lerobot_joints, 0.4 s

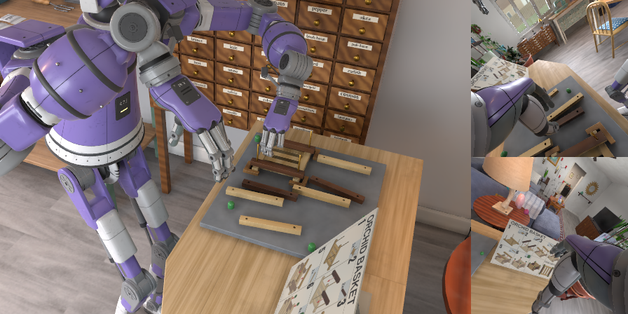R joints 111 51 -60 103 -106 100 -134, 492 -218 434, 0 0 -100, 100 0 0, 96, tips 15 -12 123, 21 106 124, 4 106 125, -13 107 122. L joints 73 69 -68 114 101 -57 -39, 390 195 150, -1 -1 -100, -26 97 -1, 31, tips 15 -24 125, 24 -69 126, 7 -70 125, -10 -41 66. Torso joints 515. Base. Camera 896 -691 927, -45 64 -63, 81 59 3
{"right_j1.pos": 110.7, "right_j2.pos": 50.9, "right_j3.pos": -59.7, "right_j4.pos": 102.9, "right_j5.pos": -106.3, "right_j6.pos": 100.1, "right_j7.pos": -134.3, "right_grip.pos": 100, "right_thumb_x.pos": 14.9, "right_thumb_y.pos": -12.0, "right_thumb_z.pos": 123.1, "right_index_x.pos": 21.1, "right_index_y.pos": 105.6, "right_index_z.pos": 124.2, "right_middle_x.pos": 3.9, "right_middle_y.pos": 106.3, "right_middle_z.pos": 125.3, "right_ring_x.pos": -12.6, "right_ring_y.pos": 106.7, "right_ring_z.pos": 121.6, "left_j1.pos": 72.5, "left_j2.pos": 69.4, "left_j3.pos": -68.0, "left_j4.pos": 113.8, "left_j5.pos": 101.2, "left_j6.pos": -57.4, "left_j7.pos": -39.4, "left_grip.pos": 32, "left_thumb_x.pos": 14.8, "left_thumb_y.pos": -23.9, "left_thumb_z.pos": 124.6, "left_index_x.pos": 23.7, "left_index_y.pos": -69.2, "left_index_z.pos": 125.7, "left_middle_x.pos": 6.8, "left_middle_y.pos": -69.7, "left_middle_z.pos": 125.0, "left_ring_x.pos": -10.0, "left_ring_y.pos": -40.5, "left_ring_z.pos": 66.1, "t1.pos": 515.5, "forward.pos": 0.0, "left.pos": 0.0, "turn_left.pos": 0.0}

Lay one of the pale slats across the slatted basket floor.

{"right_j1.pos": 110.7, "right_j2.pos": 50.9, "right_j3.pos": -59.6, "right_j4.pos": 102.9, "right_j5.pos": -106.3, "right_j6.pos": 100.1, "right_j7.pos": -134.3, "right_grip.pos": 100, "right_thumb_x.pos": 14.9, "right_thumb_y.pos": -12.0, "right_thumb_z.pos": 123.1, "right_index_x.pos": 21.1, "right_index_y.pos": 105.6, "right_index_z.pos": 124.2, "right_middle_x.pos": 3.9, "right_middle_y.pos": 106.3, "right_middle_z.pos": 125.3, "right_ring_x.pos": -12.6, "right_ring_y.pos": 106.7, "right_ring_z.pos": 121.6, "left_j1.pos": 72.6, "left_j2.pos": 69.4, "left_j3.pos": -68.0, "left_j4.pos": 113.9, "left_j5.pos": 101.1, "left_j6.pos": -57.4, "left_j7.pos": -39.3, "left_grip.pos": 32, "left_thumb_x.pos": 14.8, "left_thumb_y.pos": -23.8, "left_thumb_z.pos": 124.6, "left_index_x.pos": 23.6, "left_index_y.pos": -69.2, "left_index_z.pos": 125.7, "left_middle_x.pos": 6.9, "left_middle_y.pos": -69.8, "left_middle_z.pos": 125.0, "left_ring_x.pos": -10.0, "left_ring_y.pos": -40.6, "left_ring_z.pos": 66.0, "t1.pos": 515.5, "forward.pos": 7.0, "left.pos": -59.8, "turn_left.pos": 0.0}
